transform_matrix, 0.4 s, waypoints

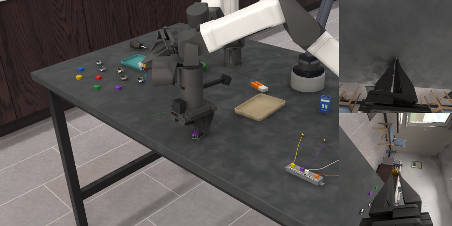R 478 -136 157, 92 -34 -18, 25 19 95, 16. L 417 51 12, 3 1 -100, -11 99 1, 5. Camera 963 876 597, -42 -78 -47, -86 50 -7
right matrix: 0.286 0.251 0.925 0.478 0.923 0.185 -0.336 -0.136 -0.255 0.950 -0.178 0.157; gripper: 0.016
left matrix: -0.994 -0.105 0.033 0.417 -0.105 0.994 0.010 0.051 -0.034 0.006 -0.999 0.012; gripper: 0.005

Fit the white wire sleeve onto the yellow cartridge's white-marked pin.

right matrix: 0.286 0.251 0.925 0.478 0.923 0.186 -0.336 -0.136 -0.257 0.950 -0.178 0.157; gripper: 0.014
left matrix: -0.994 -0.105 0.027 0.415 -0.105 0.994 0.014 0.052 -0.028 0.011 -1.000 0.014; gripper: 0.000
